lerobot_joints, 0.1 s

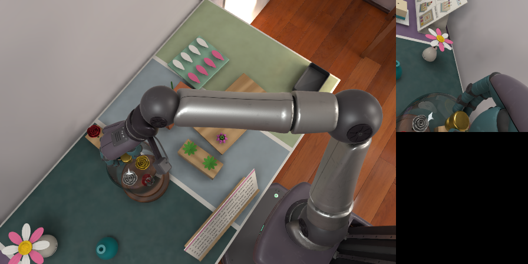R joints 41 31 75 82 -15 55 -25, 553 166 328, 0 0 -100, 61 79 0, 20, tips 16 28 124, 23 63 125, 6 63 125, -10 43 56, -22 42 51. Torso joints 674. Base. Camera 314 212 1076, 17 -25 -95, -82 -58 1
{"j1.pos": 41.2, "j2.pos": 31.3, "j3.pos": 75.4, "j4.pos": 81.8, "j5.pos": -15.4, "j6.pos": 55.1, "j7.pos": -24.9, "grip.pos": 21, "thumb_x.pos": 15.6, "thumb_y.pos": 28.4, "thumb_z.pos": 123.9, "index_x.pos": 23.4, "index_y.pos": 62.9, "index_z.pos": 125.1, "middle_x.pos": 6.5, "middle_y.pos": 63.3, "middle_z.pos": 125.3, "ring_x.pos": -10.0, "ring_y.pos": 43.1, "ring_z.pos": 55.5, "little_x.pos": -21.8, "little_y.pos": 41.7, "little_z.pos": 50.9, "t1.pos": 674.2, "forward.pos": 0.0, "left.pos": 0.0, "turn_left.pos": 0.0}

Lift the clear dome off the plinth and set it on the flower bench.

{"j1.pos": 38.9, "j2.pos": 31.7, "j3.pos": 74.3, "j4.pos": 80.3, "j5.pos": -16.0, "j6.pos": 55.6, "j7.pos": -24.1, "grip.pos": 5, "thumb_x.pos": 17.3, "thumb_y.pos": 51.1, "thumb_z.pos": 115.7, "index_x.pos": 21.5, "index_y.pos": 50.9, "index_z.pos": 121.1, "middle_x.pos": 5.5, "middle_y.pos": 51.5, "middle_z.pos": 120.0, "ring_x.pos": -10.2, "ring_y.pos": 43.5, "ring_z.pos": 55.3, "little_x.pos": -21.4, "little_y.pos": 41.7, "little_z.pos": 50.9, "t1.pos": 674.3, "forward.pos": -0.1, "left.pos": 0.0, "turn_left.pos": 0.0}
